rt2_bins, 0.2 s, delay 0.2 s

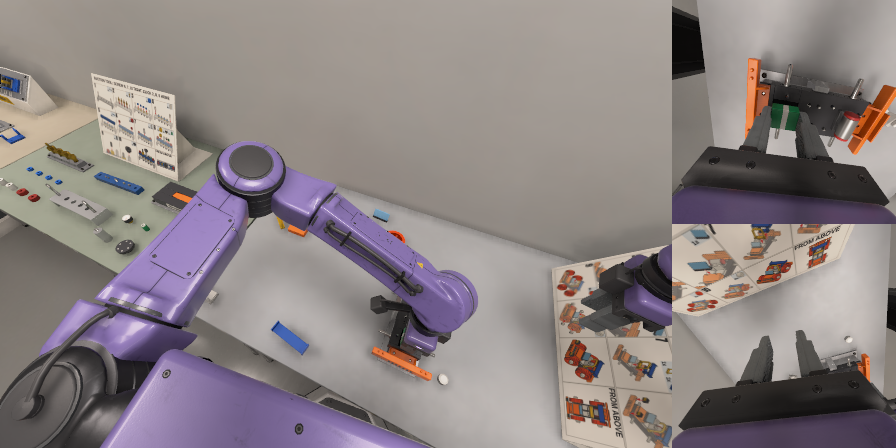R 410 -372 1062, 0 0 -100, -96 29 0, 34. L 310 -86 945, 0 0 -100, 99 -12 0, 36. Base. Camera 122 22 1523, 59 19 -79, 30 -95 0

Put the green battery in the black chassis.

0 128 128 128 128 128 128 163 128 128 128 128 128 128 255 128 128 128
